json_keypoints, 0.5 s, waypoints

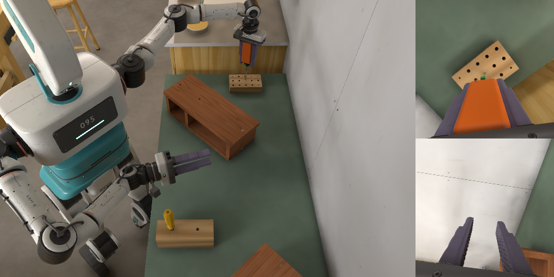R 400 240 218, 48 88 0, 0 0 -100, 40. L 140 779 152, 1 0 -100, -97 -23 -1, 42. Base. Camera 877 -251 1180, -43 45 -78, 73 68 -1
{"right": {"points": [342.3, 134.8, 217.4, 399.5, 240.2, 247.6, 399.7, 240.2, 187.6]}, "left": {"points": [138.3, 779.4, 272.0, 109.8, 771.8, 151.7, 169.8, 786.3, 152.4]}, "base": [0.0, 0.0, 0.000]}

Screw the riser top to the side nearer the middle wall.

{"right": {"points": [342.5, 135.1, 217.1, 399.6, 240.5, 247.3, 399.9, 240.5, 187.3]}, "left": {"points": [139.4, 779.7, 268.6, 114.9, 772.8, 148.5, 165.3, 784.5, 148.7]}, "base": [-0.2, 0.0, 0.000]}
